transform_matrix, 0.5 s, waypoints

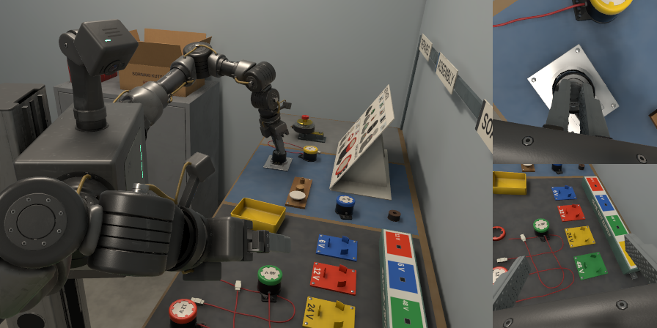R 350 -393 289, 58 61 -54, 81 -45 37, 110. L 555 479 58, 34 16 -93, 41 -91 -1, 12. Base. Camera 301 -847 633, 9 90 -43, 100 -8 4
right matrix: 0.021 0.815 0.580 0.350 0.656 -0.449 0.607 -0.393 0.754 0.367 -0.544 0.289; gripper: 0.110
left matrix: 0.849 0.408 0.336 0.555 0.378 -0.913 0.156 0.479 0.371 -0.005 -0.929 0.058; gripper: 0.012
base: 0.000 0.000 0.000

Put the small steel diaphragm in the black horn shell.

right matrix: 0.021 0.814 0.580 0.349 0.656 -0.449 0.607 -0.393 0.754 0.368 -0.544 0.289
left matrix: 0.848 0.408 0.338 0.555 0.378 -0.913 0.155 0.478 0.371 -0.004 -0.928 0.057; gripper: 0.027
base: 0.000 0.000 -0.001
